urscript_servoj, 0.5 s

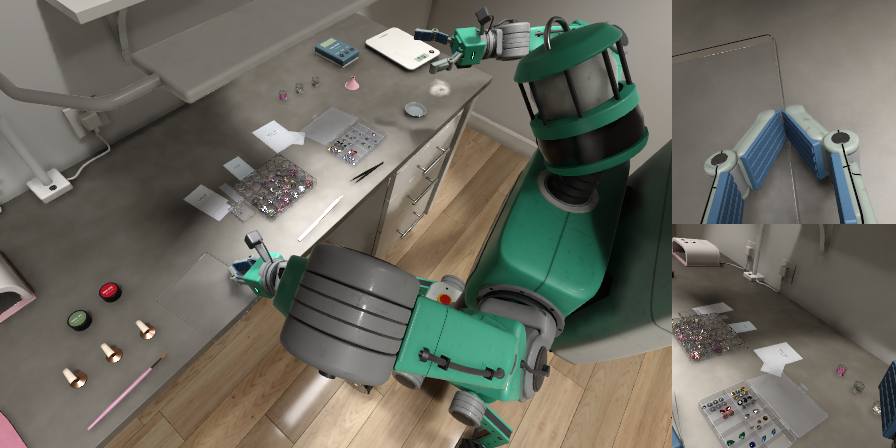R joints 156 84 49 143 -121 -23 -128, 426 -242 266, 76 65 -7, 65 -76 1, 116. L joints 150 29 5 135 12 42 143, 522 341 18, 82 2 -58, 2 -100 0, 2. Torso joints 67. Base. Camera 164 592 749, 27 -52 -81, -84 -53 6
servoj([2.7160, 1.4682, 0.8474, 2.5019, -2.1187, -0.3972, -2.2263]) # right
rq_move(0) # right
servoj([2.6102, 0.4987, 0.0843, 2.3526, 0.2062, 0.7263, 2.5018]) # left
rq_move(251) # left
set_torso([0.067])
set_base([0.000, 0.000, 0.0000])

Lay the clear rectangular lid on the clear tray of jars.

servoj([2.7172, 1.4707, 0.8473, 2.5028, -2.1160, -0.3980, -2.2297]) # right
servoj([2.7153, 0.4790, 0.0659, 2.3544, 0.2491, 0.6278, 2.4701]) # left
rq_move(255) # left
